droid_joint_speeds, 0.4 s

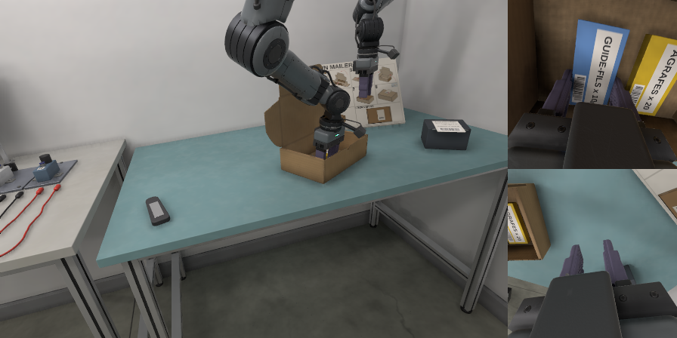R joints 52 64 -98 122 -59 -35 129, 261 -287 182, 0 0 -100, 17 -99 0, 32. L joints 24 17 -90 83 -38 -61 124, 226 10 19, 12 0 -99, 0 -100 0, 55. Torso joints 658. Base. Camera -236 703 408, 69 -58 -43, -68 -73 -10

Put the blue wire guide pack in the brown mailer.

[0.00, 0.00, 0.00, 0.00, 0.00, 0.00, 0.00, 0.66, 0.01, 0.00, -0.01, 0.00, 0.01, 0.01, -0.02, 0.25, 0.000, 0.000, 0.000, 0.000]
